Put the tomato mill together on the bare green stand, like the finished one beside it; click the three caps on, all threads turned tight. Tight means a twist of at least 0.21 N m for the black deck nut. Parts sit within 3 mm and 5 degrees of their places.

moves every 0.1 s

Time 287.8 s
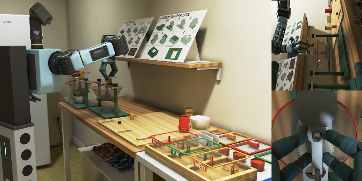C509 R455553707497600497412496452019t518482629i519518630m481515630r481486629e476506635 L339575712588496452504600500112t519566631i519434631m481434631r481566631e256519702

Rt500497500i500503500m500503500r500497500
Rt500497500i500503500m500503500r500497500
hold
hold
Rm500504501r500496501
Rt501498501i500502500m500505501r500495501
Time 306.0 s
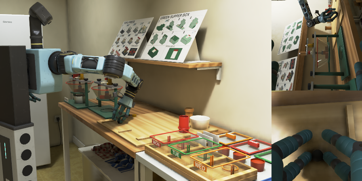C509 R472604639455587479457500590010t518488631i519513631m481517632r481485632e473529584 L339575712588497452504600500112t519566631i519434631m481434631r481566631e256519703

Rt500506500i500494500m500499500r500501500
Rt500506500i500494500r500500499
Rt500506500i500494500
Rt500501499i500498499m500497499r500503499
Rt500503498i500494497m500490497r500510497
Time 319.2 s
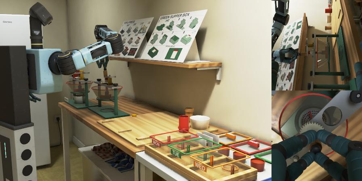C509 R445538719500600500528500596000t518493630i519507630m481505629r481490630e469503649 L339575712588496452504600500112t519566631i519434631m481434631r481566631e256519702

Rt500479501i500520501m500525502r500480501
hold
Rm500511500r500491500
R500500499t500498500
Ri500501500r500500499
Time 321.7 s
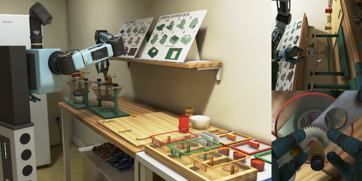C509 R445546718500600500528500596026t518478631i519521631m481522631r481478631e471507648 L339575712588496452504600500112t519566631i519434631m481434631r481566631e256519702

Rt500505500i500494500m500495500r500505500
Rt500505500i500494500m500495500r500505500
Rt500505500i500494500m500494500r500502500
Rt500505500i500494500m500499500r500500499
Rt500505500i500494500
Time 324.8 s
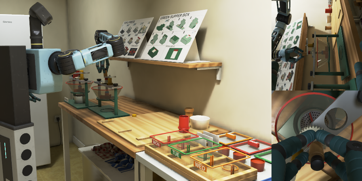C509 R445546718500600500528500596000t518492631i519505631m481517631r481481631e471507648 L339575712588496452504600500112t519566631i519434631m481434631r481566631e256519702

hold
hold
hold
Rt500503499
hold
hold
Rt500502499
hold
Ri500497498
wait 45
R499497496
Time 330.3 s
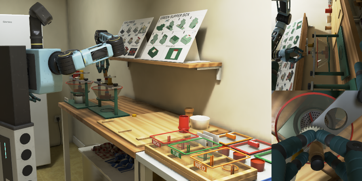C509 R445546718500600500528500596000t518492630i519506630m481517631r481481631e471507648 L339575712588496452504600500112t519566631i519434631m481434631r481566631e256519702

R497495492
R491495487
R486497483
R485499479
R486499477
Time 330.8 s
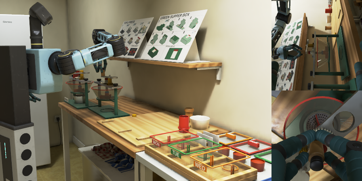C509 R441544713500600501528499596000t518492630i519506630m481517631r481481631e472507645 L339575712588496452504600500112t519566631i519434631m481434631r481566631e256519702

R489500475
R492500474
R496500473e507499480
R500499473e507499479
R504499474e507500478
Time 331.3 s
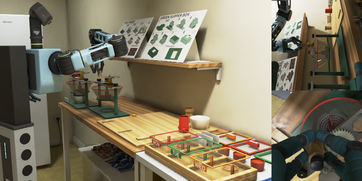C509 R438545703500600501528499596000t518492630i519506630m481517631r481481631e475506637 L339575712588496452504600500112t519566631i519434631m481434631r481566631e256519702

R505499477
R504500484
R502500491
hold
hold
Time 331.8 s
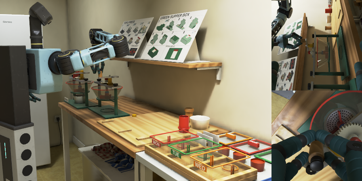C509 R439544697500600500528500596000t518492630i519506630m481517631r481481631e477507632 L339575712588496452504600500112t519566631i519434631m481434631r481566631e256519702

hold
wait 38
Rt500501500i500498499m500496499r500505499
Rt500494500i500506500m500500499r500501499
Rt500486501i500515501m500506500r500496500
Rt500484501i500518501m500507501r500494500
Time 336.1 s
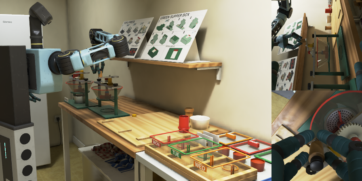C509 R439544697500600500528500596008t518487631i519511631m481519631r481480631e477507632 L339575712588496452504600500112t519566631i519434631m481434631r481566631e256519702

Rt500488500m500507500r500494500
Ri500508500m500504500
hold
hold
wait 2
R500490499
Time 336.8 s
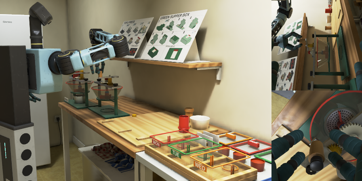C509 R439544697500600500528500596034t518475631i519525631m481525631r481474631e477507632 L339575712588496452504600500112t519566631i519434631m481434631r481566631e256519702

R501481498t500498500i500502500m500502500r500498500
R503474497500501501500
R508475493500503501500i500502500r500499500e497486491
R521489486501509502500e501491475
R534505478502515503500e507504460
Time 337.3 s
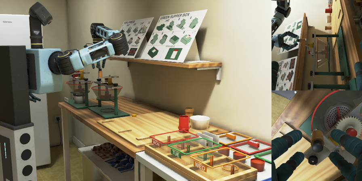C509 R442536695499600500532500595038t518473631i519527631m481527631r481473631e476503629 L339575712588496452504600500112t519566631i519434631m481434631r481566631e256519702

R545518472503519504500e510517451
R550524469503521504500e508522448
R551525468503521504500
R550525469503522504500
R548526470503522504500
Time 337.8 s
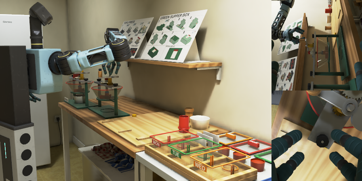C509 R463545683493600507559499581038t518473631i519527631m481527631r481473631e479512607 L339575712588497452504600500112t519566631i519434631m481434631r481566631e256519702

R548528472503522504500
R545534478503523503500
R542541485504523503500
R535549494504523502500
R529554502504522502500
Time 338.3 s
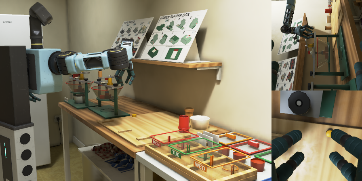C509 R482561675490598515582500557038t518473631i519527631m481527631r481473631e477521593 L339575712588497452504600500112t519566631i519434631m481434631r481566631e256519702

R525556507505522502500
R523557509505521502500
R520555509505519501500
R516552507504516501500
R509544505503510500500
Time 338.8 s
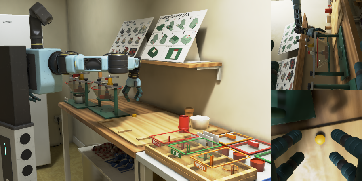C509 R492585679492597523595501530038t518473631i519527631m481527631r481473631e477527592 L339575712588497452504600500112t519566631i519434631m481434631r481566631e256519702

R504534503
R500520501
R499509500
hold
R499500500
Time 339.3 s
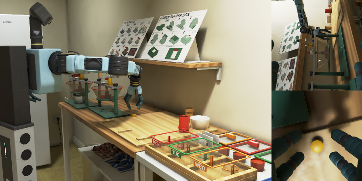C509 R494595680494597525597500526038t518473631i519527631m481527631r481473631e477529593 L339575712588497452504600500112t519566631i519434631m481434631r481566631e256519702

hold
hold
hold
R499499500
R499499501
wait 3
R499508499
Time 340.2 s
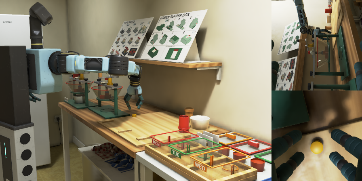C509 R493594680494597525597500526038t518473631i519527631m481527631r481473631e477529594 L339575712588497452504600500112t519566631i519434631m481434631r481566631e256519702

R499516499
R499521500
R500521500
R500519499
R499517499
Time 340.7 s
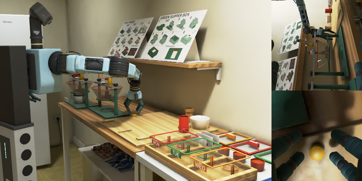C509 R494602680493597525597500526038t518473631i519527631m481527631r481473631e478530595 L339575712588497452504600500112t519566631i519434631m481434631r481566631e256519702

R499511499
hold
hold
Rt500505500i500495500m500495500r500505500
hold
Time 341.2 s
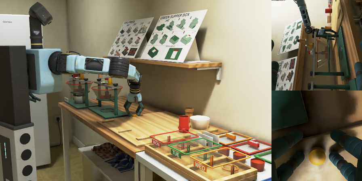C509 R493605680493597525597500526034t518475631i519525631m481525631r481474631e478531595 L339575712588497452504600500112t519566631i519434631m481434631r481566631e256519702

Ri500495500r500505500
Rt500504500i500495500m500495500r500505500
Rt500504500i500495500m500495500r500505500
Rt500504500i500495500m500495500r500505500
Rt500504500i500495500m500495500r500505500
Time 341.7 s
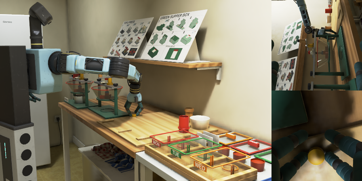C509 R493605680493597525597500526020t518481631i519518631m481519631r481479631e478531595 L339575712588496452504600500112t519566631i519434631m481434631r481566631e256519702

Rt500504500i500495500m500501500r500501500
Rt500504500i500495500m500501500
Rt500504500i500495500
Rt500504501i500495500
Rt500504501i500495500
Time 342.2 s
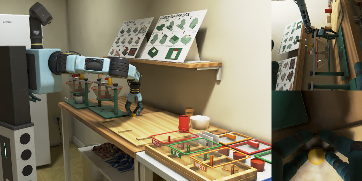C509 R493605680493597525597500526007t518487631i519511631m481520631r481479632e478531595 L339575712588496452504600500112t519566631i519434631m481434631r481566631e256519702

Rt500505500i500495500
Rt500506500i500495500
Rt500506500i500495500
Rt500503498i500495497m500493498r500507498
Rt500507495i500488493m500485495r500515495
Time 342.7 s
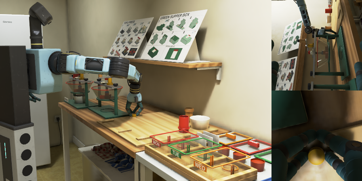C509 R493605680493597525597500526000t518493631i519506631m481519631r481480631e478531595 L339575712588497452504600500112t519566631i519434631m481434631r481566631e256519702

Rt500501498i500496497m500494498r500506498
hold
Ri500498499m500496499
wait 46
R500491499
R500480499
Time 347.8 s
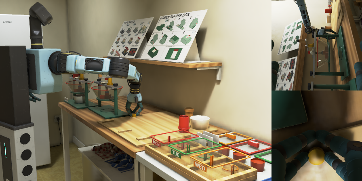C509 R493605680494597525597500526000t518493630i519506630m481519631r481480631e478531595 L339575712588497452504600500112t519566631i519434631m481434631r481566631e256519702

R499466500e499490494
R499457500e499488495
R499450500e499488495
R499448500e498489496
R496448501500502501500
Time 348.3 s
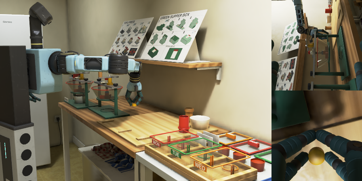C509 R493587680494597525597499526000t518493630i519506630m481519631r481480631e477527593 L339575712588496452504600500112t519566631i519434631m481434631r481566631e256519702

R494449503500506501500
R489449507500516500500
R484448511500527500500
R476449517500536500500
R470451522500540500500
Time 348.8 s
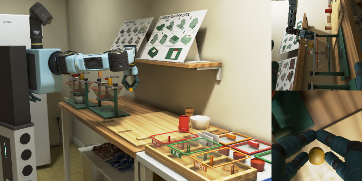C509 R489564684501596526600500499000t518493630i519506630m481519631r481480631e477522594 L339575712588497452504600500112t519566631i519434631m481434631r481566631e256519702

R463457527500541500500e507479532
R459463530500541500500e506474541
R456467533500541500500
R456469533500540500500
R458472531500537500500
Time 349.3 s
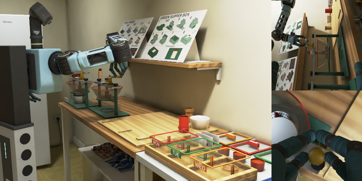C509 R472548697516597521581499442000t518493630i519506630m481519631r481480631e479511613 L339575712588496452504600500112t519566631i519434631m481434631r481566631e256519702

R463477527501533500500
R473489519501524500500
R484499510501515500500
R493505503
hold
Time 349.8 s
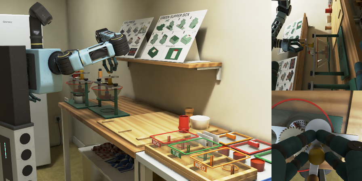C509 R461543705522597514557499418000t518493630i519506630m481519631r481480631e477505627 L339575712588496452504600500112t519566631i519434631m481434631r481566631e256519702

hold
hold
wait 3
R500499498
R500499497
hold
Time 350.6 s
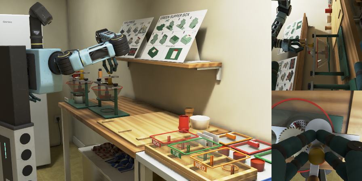C509 R461544705522597515557500418000t518493630i519506630m481519631r481480631e477505627 L339575712588496452504600500112t519566631i519434631m481434631r481566631e256519702

hold
hold
hold
R500500499
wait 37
R500501499
R500502499
R500503499
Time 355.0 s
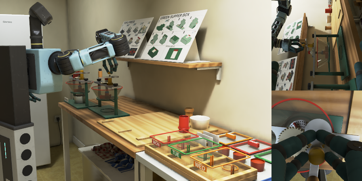C509 R461544705522597515557500418000t518493630i519506630m481519631r481480631e477506627 L339575712588496452504600500112t519566631i519434631m481434631r481566631e256519702

hold
R500502498
R500503498
R500504498
R499504499
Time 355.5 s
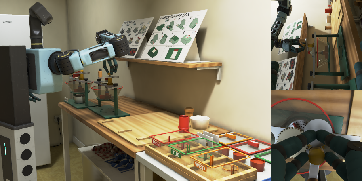C509 R461546705522597515557500418000t518493630i519506630m481519631r481480631e477506627 L339575712588496452504600500112t519566631i519434631m481434631r481566631e256519702

hold
R499501499
hold
hold
hold
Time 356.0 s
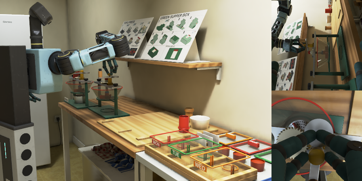C509 R461547705522597515557500418000t518493630i519506630m481519631r481481631e478506627 L339575712588496452504600500112t519566631i519434631m481434631r481566631e256519702

hold
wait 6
R500501498
R500503498
Rt500497500i500503500m500498499r500502499
Rt500488501i500513501m500503500r500497500
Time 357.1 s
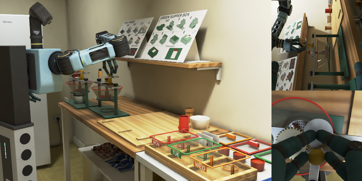C509 R461547705522597515557500418000t518492630i519506630m481519631r481480631e478507627 L339575712588496452504600500112t519566631i519434631m481434631r481566631e256519702

Rt500483501i500519501m500507500r500494500
Rt500485500m500507500r500494500
Ri500510500
Rt500497500i500505500r500498500
hold
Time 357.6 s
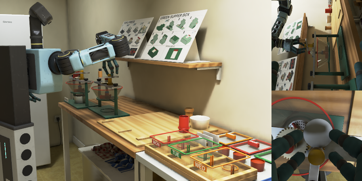C509 R461547705522597515557500418035t518474631i519525631m481526631r481474631e478507627 L339575712588496452504600500112t519566631i519434631m481434631r481566631e256519702

hold
hold
R501497499496500507500
R501494500492500513500
R502493501489500517500
R502493501489499517500e496497516
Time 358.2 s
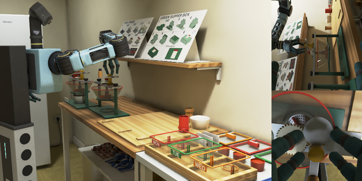C509 R461546705510599507557500418035t518474631i519526631m481526631r481474631e477507629 L339575712588496452504600500112t519566631i519434631m481434631r481566631e256519702

R501495500492499512500e497498511
hold
hold
Rt500505500i500495500m500495500r500505500
R500499499
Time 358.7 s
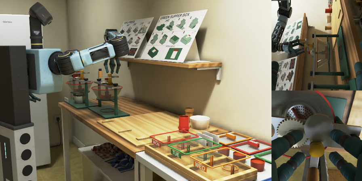C509 R461545705500600500558500419034t518475631i519525631m481526631r481475631e477507632 L339575712588496452504600500112t519566631i519434631m481434631r481566631e256519702

Rt500505500i500495500m500495500
Rt500505500i500494500m500495500r500505500
Rt500505500i500495500m500495500r500505500
Rt500505500i500494500m500495500
Rt500505500i500494500m500495500r500505500
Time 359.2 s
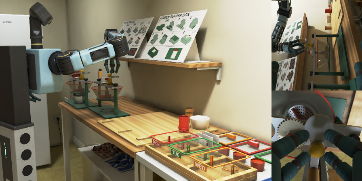C509 R461545705500600500558500418017t518483631i519517631m481518631r481482631e477507632 L339575712588496452504600500112t519566631i519434631m481434631r481566631e256519702

Rt500505500i500495500m500495500r500505500
Rt500505500i500494500m500495500
Rt500505500i500494500m500495500r500505500
Rt500505500i500494500m500495500r500505500
Rt500505500i500494500m500495500
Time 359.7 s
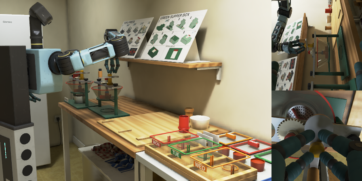C509 R461545705500600500558500418001t518491631i519509631m481511631r481489631e477507632 L339575712588496452504600500112t519566631i519434631m481434631r481566631e256519702

Rt500505500m500495500r500505500
R500502498m500495500r500505500
R500505498m500496500r500505500
R500508499t500505498i500493497m500496498r500504498
R500509499m500495498r500504498
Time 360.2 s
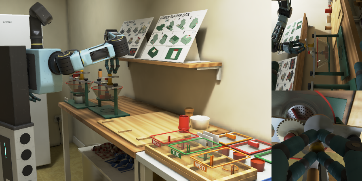C509 R461545705500600500558500418000t518494632i519507632m481507631r481493631e477507632 L339575712588496452504600500112t519566631i519434631m481434631r481566631e256519702

R500512499
R501513499t500505498i500492497r500504499
R501513499
Rt500504498i500493497m500496499r500504499
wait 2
R501508499
R500504499t500503498i500494497r500503499
